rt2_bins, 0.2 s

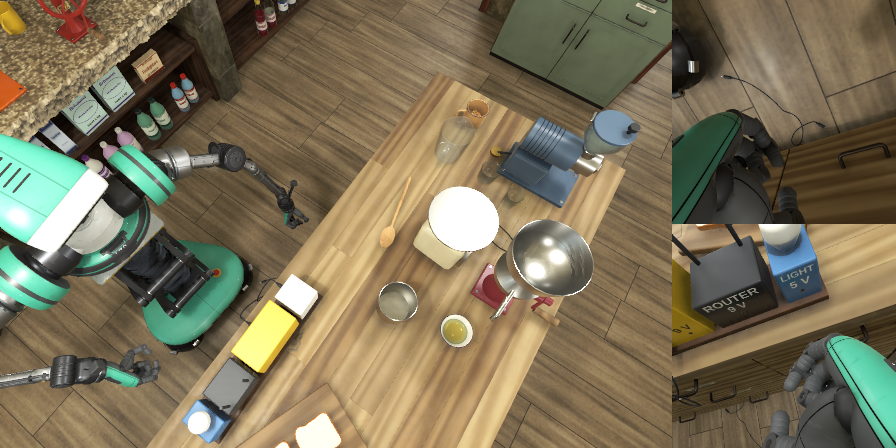R 421 -153 1024, -5 78 -62, 82 -32 -47, 10, tips 17 29 106, 17 65 108, 7 44 74, -10 40 66, -21 39 59. L 332 561 496, 80 17 -57, 52 28 81, 11, tips 17 -29 106, 18 -65 107, 7 -44 74, -10 -41 66, -22 -39 59. Base. Camera 860 108 2203, -23 29 -93, 78 62 1

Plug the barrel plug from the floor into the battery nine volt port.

0 128 128 128 128 128 128 227 128 128 128 128 128 128 128 128 128 128 128 128 128 128 128 143 88 106 121 114 145 227 128 128 128 128 128 128 128 128 128 128 128 128 128 128 128 128 128 128
